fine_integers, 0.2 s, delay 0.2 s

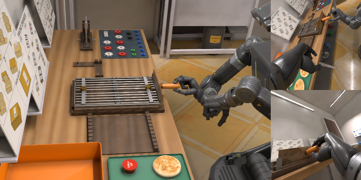R 524 -48 877, 100 1 0, 1 -61 79, 17, tips 13 30 124, 25 62 126, 6 62 125, -10 40 59, -21 39 54. L 470 343 971, 0 0 -100, -64 77 0, 21, tips 15 -21 124, 15 -72 126, 6 -44 74, -10 -40 66, -21 -39 60. Base. Camera 930 1404 1803, -12 -83 -54, -99 11 5
52354,-4777,87706,16680,8368,16817,1722,1331,2979,12403,2494,6220,12570,585,6181,12469,-958,4039,5930,-2069,3926,5366,47020,34252,97146,10717,-29513,53,2150,1502,-2142,12409,1488,-7234,12556,646,-4351,7428,-992,-4027,6605,-2111,-3886,5971,0,0,0

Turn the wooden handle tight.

52297,-4853,87721,22159,20,22310,241,1775,4302,12055,2291,5329,12280,553,5746,12310,-965,4097,5752,-2052,4022,5211,46982,34218,97132,10717,-29518,47,2183,1533,-2065,12410,1479,-7195,12555,646,-4377,7420,-1001,-4041,6554,-2083,-3877,5969,3,-4,0
